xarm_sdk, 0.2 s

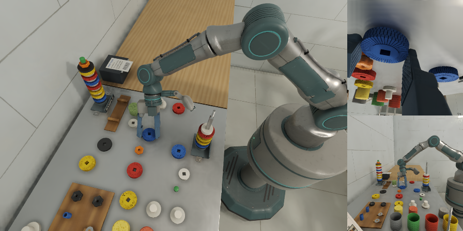R 583 288 27, -31 49 -82, -90 -44 9, 56. Camera 384 591 714, 21 -51 -83, -90 -44 4
arm.set_servo_cartesian([582.8, 287.7, 27.2, 174.0, 34.9, -67.5])
arm.set_gripper_position(526)

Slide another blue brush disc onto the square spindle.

arm.set_servo_cartesian([572.9, 286.4, 60.6, 172.7, 34.7, -64.9])
arm.set_gripper_position(395)
